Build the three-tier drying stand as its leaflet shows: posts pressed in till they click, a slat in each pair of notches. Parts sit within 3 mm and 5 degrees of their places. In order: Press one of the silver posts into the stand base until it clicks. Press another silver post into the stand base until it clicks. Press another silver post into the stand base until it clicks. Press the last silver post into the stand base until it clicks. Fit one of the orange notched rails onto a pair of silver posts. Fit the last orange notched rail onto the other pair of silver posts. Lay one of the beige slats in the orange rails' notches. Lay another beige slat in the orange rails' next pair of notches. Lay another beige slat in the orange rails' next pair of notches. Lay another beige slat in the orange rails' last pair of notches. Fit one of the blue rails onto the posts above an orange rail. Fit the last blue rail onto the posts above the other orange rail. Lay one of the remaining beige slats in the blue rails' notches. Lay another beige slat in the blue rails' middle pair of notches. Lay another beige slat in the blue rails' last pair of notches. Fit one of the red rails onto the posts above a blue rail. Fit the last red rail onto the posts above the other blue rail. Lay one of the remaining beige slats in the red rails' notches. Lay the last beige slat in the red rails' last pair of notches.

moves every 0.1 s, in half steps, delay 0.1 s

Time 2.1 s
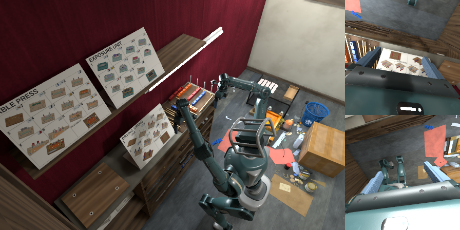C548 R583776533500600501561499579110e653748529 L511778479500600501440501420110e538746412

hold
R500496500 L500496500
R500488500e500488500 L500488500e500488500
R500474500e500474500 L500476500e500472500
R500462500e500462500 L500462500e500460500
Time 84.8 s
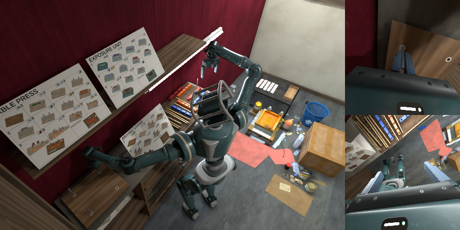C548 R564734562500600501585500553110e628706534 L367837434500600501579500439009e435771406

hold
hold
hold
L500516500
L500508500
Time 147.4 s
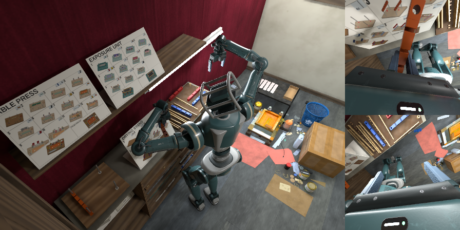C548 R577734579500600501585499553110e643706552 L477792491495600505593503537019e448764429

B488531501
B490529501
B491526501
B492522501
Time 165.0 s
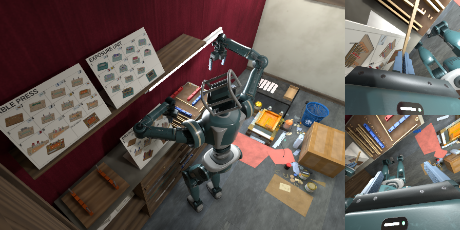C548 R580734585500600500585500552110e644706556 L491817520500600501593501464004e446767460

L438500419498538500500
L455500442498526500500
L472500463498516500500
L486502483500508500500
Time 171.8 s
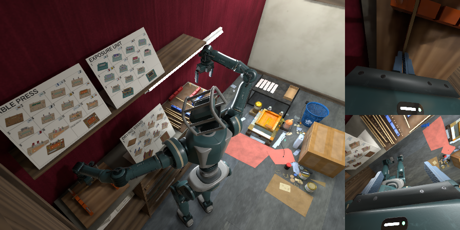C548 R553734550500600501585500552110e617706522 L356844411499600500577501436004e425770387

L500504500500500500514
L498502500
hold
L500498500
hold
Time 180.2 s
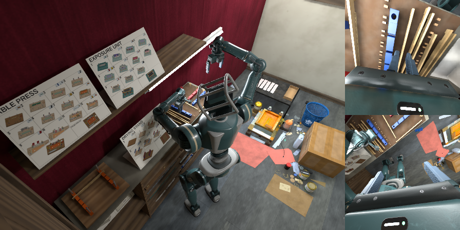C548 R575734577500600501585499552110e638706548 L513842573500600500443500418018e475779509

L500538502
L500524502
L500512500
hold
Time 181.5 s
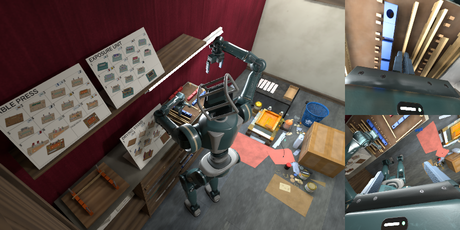C548 R574734577500600501585499552110e638706548 L513851573500600501443501418004e475784509

L502446498
L505432493498496500500
L508430488498482500500
L511430483500466500500
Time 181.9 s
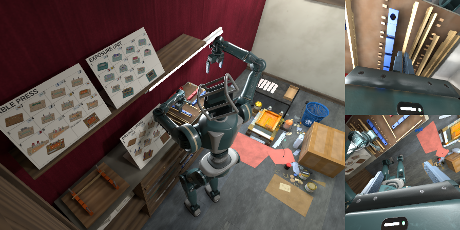C548 R574734577500600501585499552110e638706548 L514841572500600501443501418004e474779509

L514422479500452500500
L519410473498446500500
L522402469498442500500
L522400469500440500500
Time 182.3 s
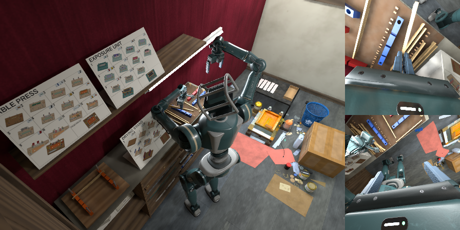C548 R574734577500600501585499552110e638706548 L517824568500600501472501404004e472771508

L520402467500440500500
L517406464498442500500
L499416449498444500500e483432477
L479432431498450500500e459436453
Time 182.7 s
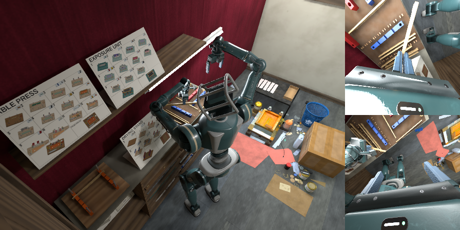C548 R574734577500600501585500552110e638706548 L521803561500600501515501401004e470761507

L450452410500470500500
L430472394e423476406
L417488389498498500500e421480388
L413498388e427494379
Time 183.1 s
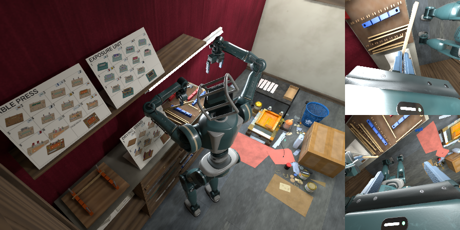C548 R575734577500600501585500552110e638706548 L512792543500600501537501407004e458751493

L413502390e434514373
L413502390e444522365
L413502390e459522357
L413502390
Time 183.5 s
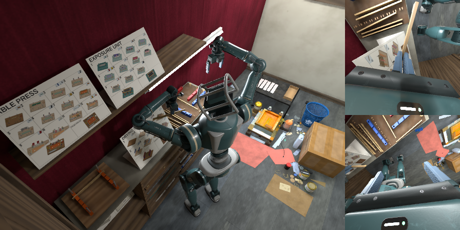C548 R574734577500600500585500552110e638706548 L494791520500600501538501407004e445752466

L413502390
L415502391
L424502402
L435502416
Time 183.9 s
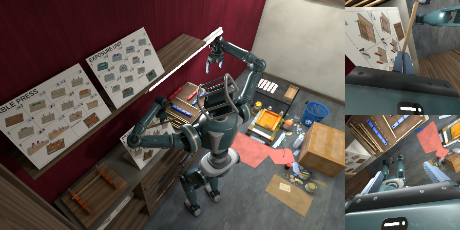C548 R574734577500600501585500552110e638706548 L477792497500600501538501407004e442759434

L453500441
L469500462
L484502483
hold
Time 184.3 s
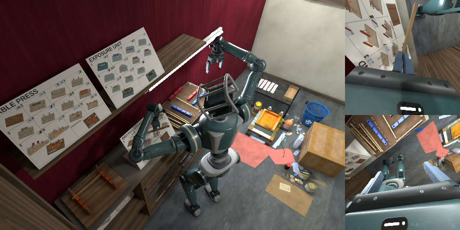C548 R574734577500600501585500552110e638706548 L466791483500600500538501407004e446763416

hold
L500500500
B500501500
B498505500
B496512500
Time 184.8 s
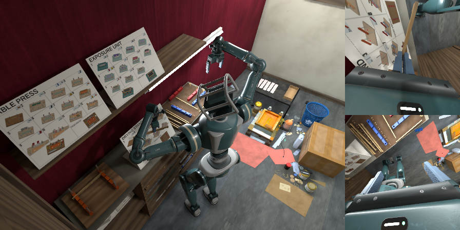C548 R574734577500600501585500552110e638706548 L466792483500600500537500407004e447763415

B493521500
B492527501
B491530501
B491529501
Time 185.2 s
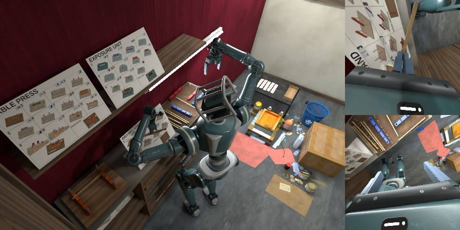C548 R569734571500600501585500552110e633706542 L461792476500600500538500407004e441763409

B492525500
B494518500
B497509500
hold
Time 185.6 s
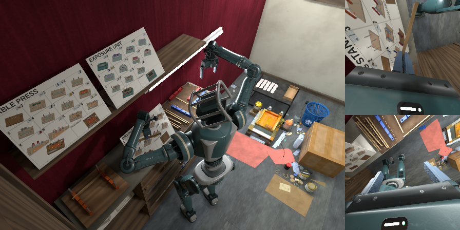C548 R561734562500600501585499553110e626706533 L453792467500600500538500407004e434763400

hold
hold
hold
hold
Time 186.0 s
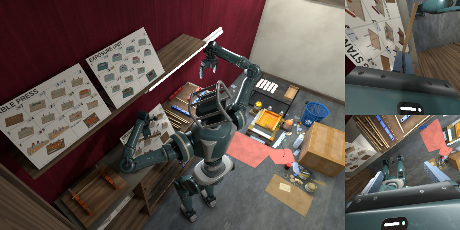C548 R562734562500600501585500553110e625706533 L453792468500600500538500407004e434763400

hold
L500500498
L489500486500498500500
L475500470500496500500
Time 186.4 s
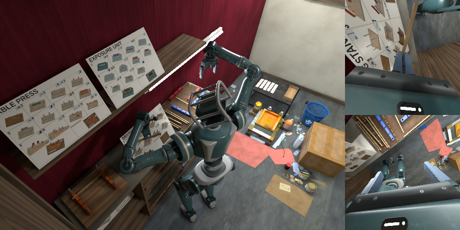C548 R561734562500600501585500553110e625706533 L453792467500600500538500407004e434764400

L458500446500492500500
L441500425500490500500
L423500408500486500500
L410500403500482500500
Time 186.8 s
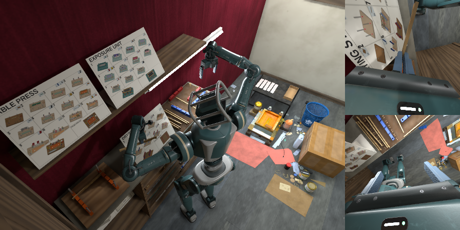C548 R561734562500600501585500553110e625706533 L444792457500600500542500409004e440767388

Re500500500 L398502405500482500500e558494435
L390506413498482500500e551470450
L386522426498482500500e535456470
L383542439500482502500e520448488
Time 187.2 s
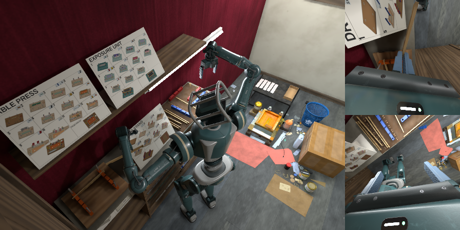C548 R561734562500600501585500553110e625706533 L424792437501600501554500416004e452766374

L389568448500484502500
L396586453500484502500
L403596457500484502500
L403598457498484502500
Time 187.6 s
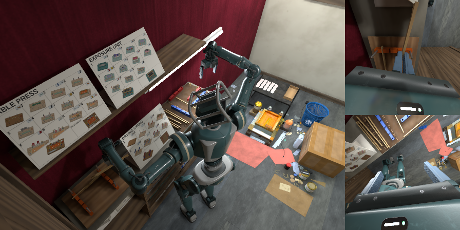C548 R561734562500600501585500553110e625706533 L401805424501600500564500423004e454759373

L401594458500484502500
L399586456500484502500
L405574459500484502500
L419560466498484502500
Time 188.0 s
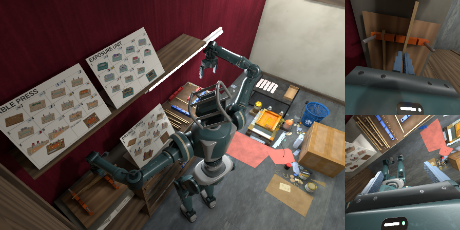C548 R561734562500600501585500553110e625706533 L380824414501600500572500431004e447762380

L442544477
L465532489
L483518497500500502500
hold
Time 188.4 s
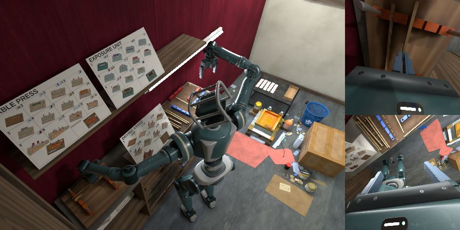C548 R561734562500600501585500553110e625706533 L368834408500600500577500436004e439767389

hold
hold
hold
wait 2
L494510491
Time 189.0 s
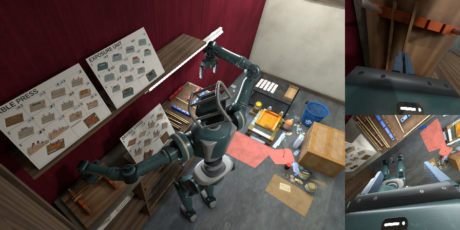C548 R561734562500600501585499553110e625706533 L367834408499600500577501436004e439767390

L486520483
L486526481
L489524486
L494522493
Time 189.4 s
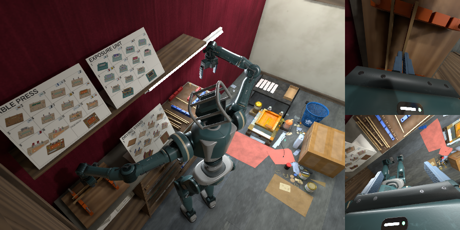C548 R561734562500600501585499553110e625706533 L365838405500600500577500436004e438769392

L498524498
L500526500
L500522500
L500516500
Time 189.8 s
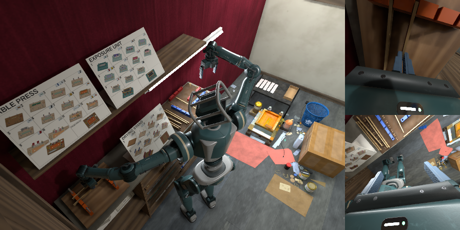C548 R562734562500600501585500553110e625706533 L364842404499600500577501436004e437770394

hold
hold
L498514502498498498500
L498512502
L497508503500498500500
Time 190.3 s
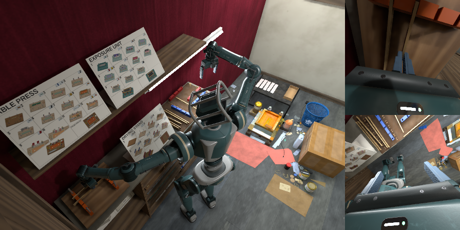C548 R562735562500600501585500553110e625706533 L364842404499600500577501437004e437770394

L497506503500496500500
hold
hold
hold
L498506502500500502500
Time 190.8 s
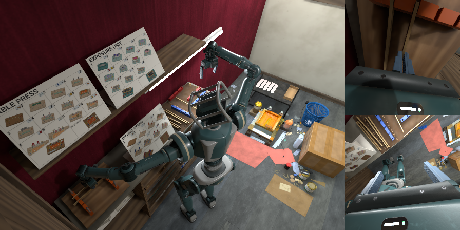C548 R562734562500600501585500553110e625706533 L364842404499600499578500437005e436770394

L500506500500502502500
L502506500500504500500
L503506497500506500500
hold
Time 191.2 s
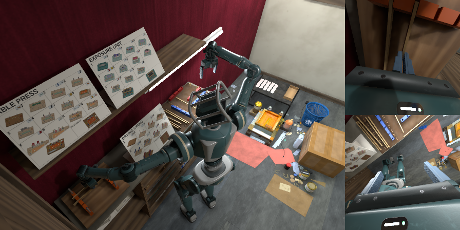C548 R562734562500600501585500553110e625706533 L364842404499600500577501436004e437770394

hold
hold
L495506497500500498500
L493506495500498498500
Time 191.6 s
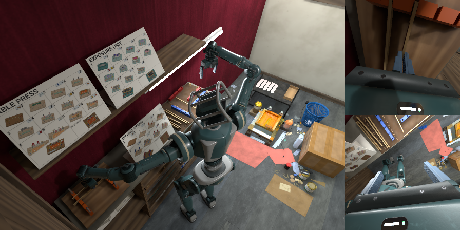C548 R562734562500600501585500553110e625706533 L365842404498600500576501435004e437769393

L493506495
L495506497500498500500
hold
hold
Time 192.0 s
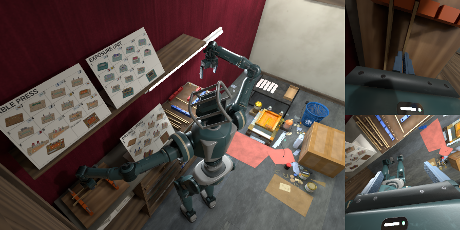C548 R562734562500600501585500553110e625706533 L364842403499600500577501436004e436770395

L501506504
L506506507
L508506510
L509506512
hold
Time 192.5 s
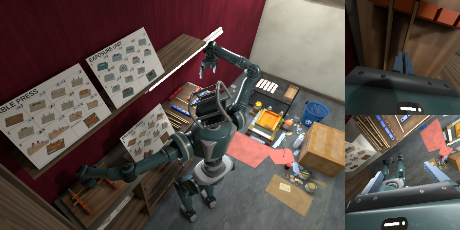C548 R562734562500600501585500553110e625706533 L365842404499600500577501436004e437770393

hold
hold
L498506502500498500500
L495506503500496500500
L492506502500494500500
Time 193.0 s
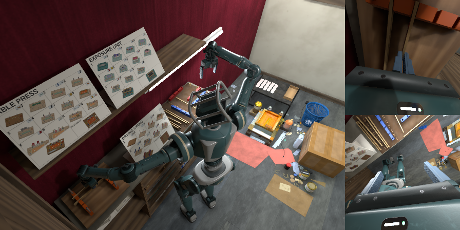C548 R562734562500600501585500553110e625706533 L365842405499600500578501437004e437770393

L490506502500494500500
hold
L490506502
hold
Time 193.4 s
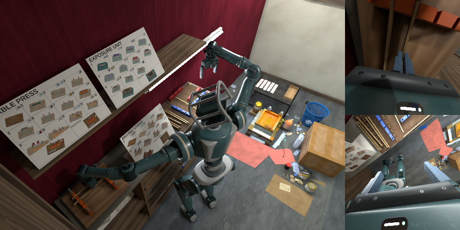C548 R562734562500600501585500553110e625706533 L365842405500600499578499438005e436770395

hold
L494506499501500504500
L497506497503504503500
L501506494500508502500
L503506493500508500500
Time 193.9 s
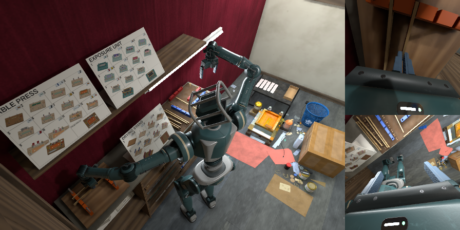C548 R562734562500600501585500553110e625706533 L365842404499600500577501436004e437770394

L503506493
L501506496500504500500
hold
hold
L499510496498502498500
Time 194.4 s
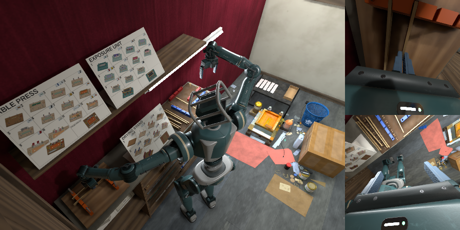C548 R562734562500600501585500553110e625706533 L365842404498600501576502435005e437769393

L500514498498500498500
L498518498498498498500
L496522501498496498500
hold
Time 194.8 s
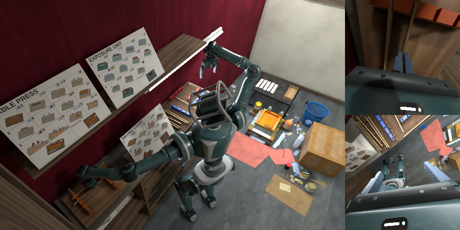C548 R562734562500600501585500553110e625706533 L365842404499600500576501435004e437770394

hold
hold
L496510499
L496496499
L496478499
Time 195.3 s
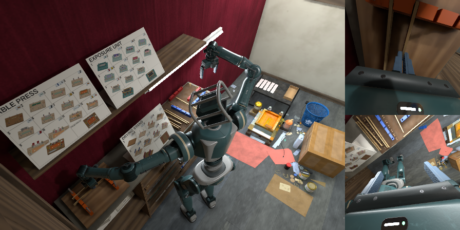C548 R562735562500600501585500553110e625706533 L365842404499600500577500436004e437770394

L500460500
L502458502
L500468500
L500484498
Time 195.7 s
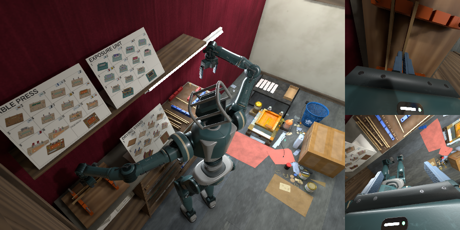C548 R562734562500600501585500553110e625706533 L364836404499600499577500436004e438769392

hold
hold
hold
hold
hold
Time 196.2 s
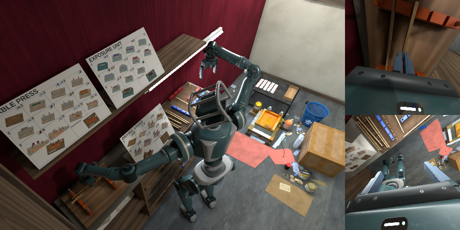C548 R561734562500600501585499553110e625706533 L364834404499600499577500436004e438768392

hold
L506510509
L514520517
L514524517
L511522512
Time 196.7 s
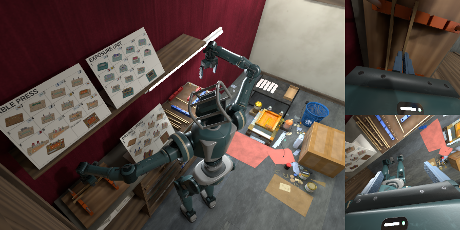C548 R561734562500600501585499553110e625706533 L366837406499600499577500436004e438768391

L506522507
L502522502
L500524500
L498522500
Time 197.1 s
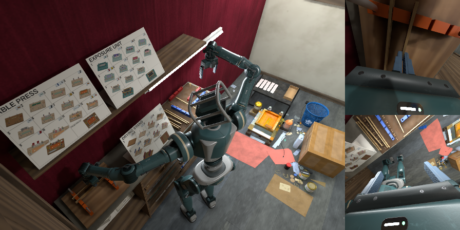C548 R561734562500600501585499553110e625706533 L367842407499600499577500436004e438768391

L498514500
hold
hold
L500502500500500500514
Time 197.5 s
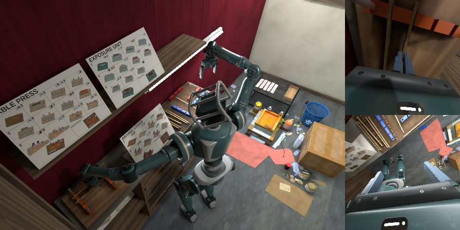C548 R562734562500600501585500553110e625706533 L367844407499600500577500436004e438769392

L500500500
hold
hold
hold
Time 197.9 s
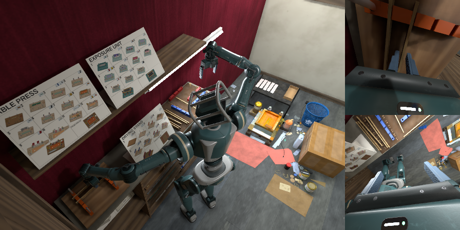C548 R561734562500600501585500553110e625706533 L367844407499600500577500436018e438769392

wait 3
L500484500
L502466502
L514446507
L532434518500500500504
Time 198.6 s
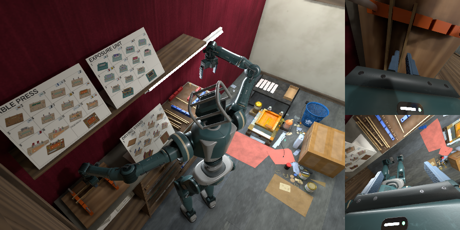C548 R561734562500600501585499553110e625706533 L367840407499600500577500436018e438768391

L555422529e536478447
L574416540500498500500
L585414545
L590414546500498498500
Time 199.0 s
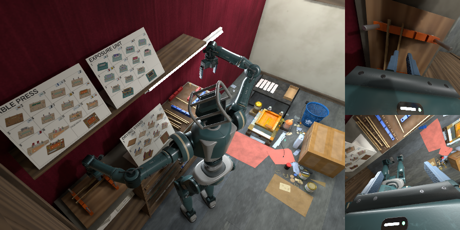C548 R561734562500600501585499553110e625706533 L378825413499600500577501437022e445763381

L588414549500498498500
L589418553
L591432563500498498500e510502490
L592446577
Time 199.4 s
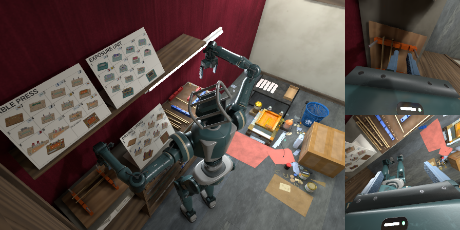C548 R561734562500600501585499553110e625706533 L396807424498600499578501438022e452760374

L588464590502498498500
L588480598
L587492604
L584498605500498498500
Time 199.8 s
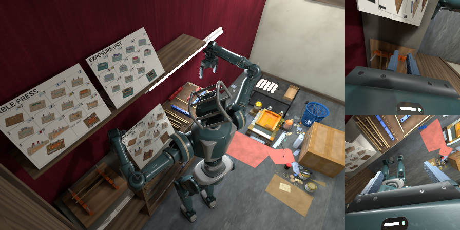C548 R561734562500600501585499553110e625706533 L415798442499600500579501439022e449761377

L582500607
L582500607
L582500605
L584500605
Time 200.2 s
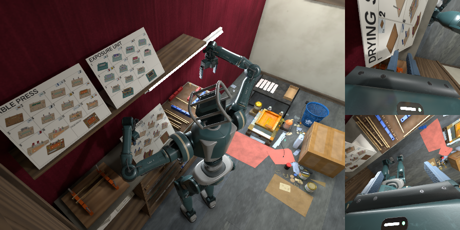C548 R561734562500600501585499553110e625706533 L432798464499600499580500440022e437766393

L582500607502498500500e458520631
L582500605e472498631
Re502498502 L584500605e484474626
Re502500502 L584500605e497454621
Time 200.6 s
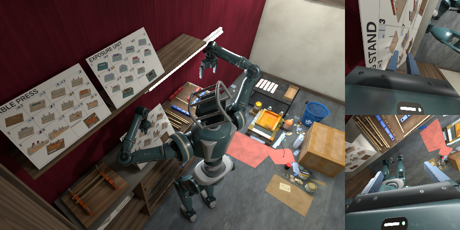C548 R561734562500600501585499553110e625706533 L449798486499600500580500440022e428770420

L581500603e507458619
L579500602502498500500e519460619
L570500589e526464603
L559500577e529474588
